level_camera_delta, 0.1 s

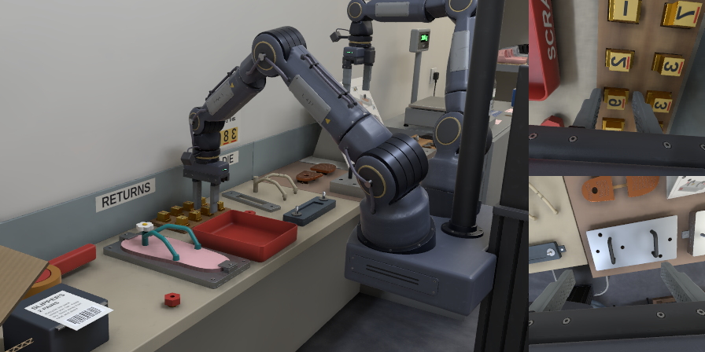R 281 249 1867, 0 100 0, 59 0 81, 110. L -130 518 1530, 0 100 0, -86 0 52, 39. Camera 1351, 1 27 96, 100 -4 0

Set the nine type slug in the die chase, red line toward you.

R500500500500500500500 L500501500500500500461
